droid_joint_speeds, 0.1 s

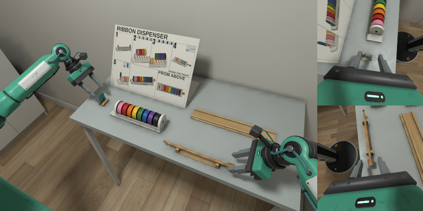R joints 48 68 -56 106 -71 67 -64, 523 -287 60, 1 64 -77, 100 0 1, 46. L joints 43 52 -31 87 -84 93 -68, 611 350 88, 1 -59 -80, -100 -1 -1, 50. Torso joints 631. Base. Camera 150 -261 695, 58 37 -73, 45 -89 -9

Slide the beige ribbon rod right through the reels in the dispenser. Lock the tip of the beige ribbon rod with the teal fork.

[-0.10, -0.03, -0.04, -0.05, -0.05, -0.09, -0.09, 0.58, -0.05, -0.07, -0.06, -0.17, -0.07, -0.09, -0.17, 0.54, 0.001, 0.000, 0.000, 0.00]
